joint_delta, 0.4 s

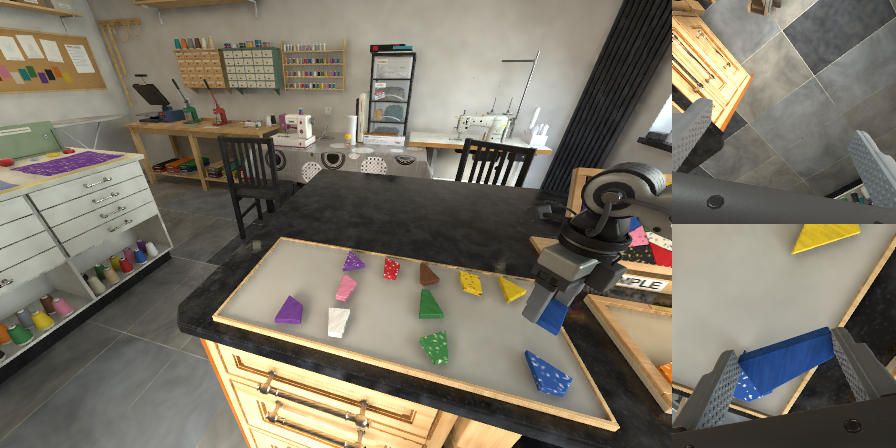R joints 97 111 -91 121 -89 96 11, 251 -478 81, 1 0 -100, -1 -100 0, 74. L joints 15 141 33 99 -24 115 -145, 218 263 433, 0 0 -100, 0 100 0, 110. Torso joints 450. Base. Head -23 31. Camera 123 -36 412, 79 -34 -51, -39 -92 0

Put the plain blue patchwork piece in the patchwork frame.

R482622510364478490323494 L500501500498500501500500 T499 B500500500
